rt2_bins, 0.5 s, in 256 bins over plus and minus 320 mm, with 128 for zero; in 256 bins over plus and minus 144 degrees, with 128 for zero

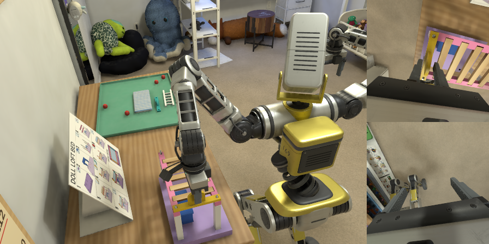R 320 -338 220, 0 0 -100, 0 -100 0, 110. L -178 447 221, 0 0 -100, 100 1 0, 28. Base. Camera -727 564 913, 79 -14 -60, -23 -97 -8

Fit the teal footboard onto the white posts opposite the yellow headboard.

0 128 128 128 128 128 128 0 135 128 143 128 128 126 190 128 128 128
